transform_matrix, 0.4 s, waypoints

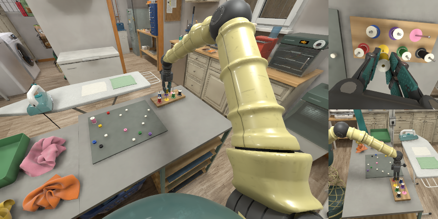R 901 -358 125, 0 0 -100, -5 -100 0, 23. Base. Camera 129 -32 626, 71 -28 -65, -37 -93 0
matrix: 0.999 -0.052 0.003 0.901 -0.052 -0.999 -0.004 -0.358 0.003 0.004 -1.000 0.125; gripper: 0.023
base: 0.000 0.000 0.000

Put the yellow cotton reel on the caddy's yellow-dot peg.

matrix: 0.999 -0.052 0.003 0.900 -0.052 -0.999 -0.004 -0.358 0.004 0.004 -1.000 0.121; gripper: 0.001
